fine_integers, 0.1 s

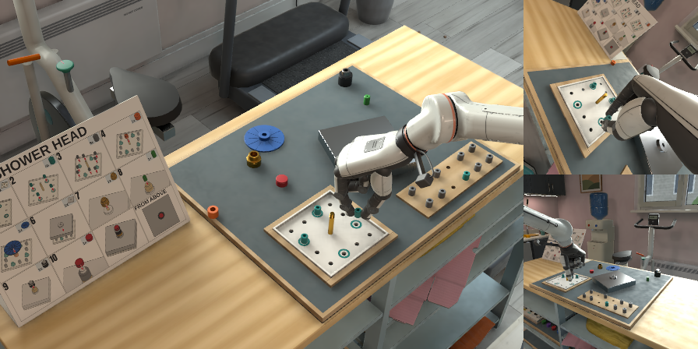R 514 109 924, 0 -1 -100, 86 51 -1, 1, tips 22 51 176, 23 81 178, 9 64 89, -15 61 79, -31 60 72. Base. Camera -118 938 2008, 54 -48 -69, -67 -74 0
51439,10931,92410,15557,27261,-202,58,2169,5054,17631,2261,8077,17811,920,6407,8901,-1465,6103,7922,-3125,5965,7221,0,0,0

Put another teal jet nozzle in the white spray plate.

51415,10991,92151,15556,27258,-195,0,2224,6018,17347,2355,7137,17514,912,6398,8873,-1501,6155,7877,-3017,5875,7223,2,1,-1
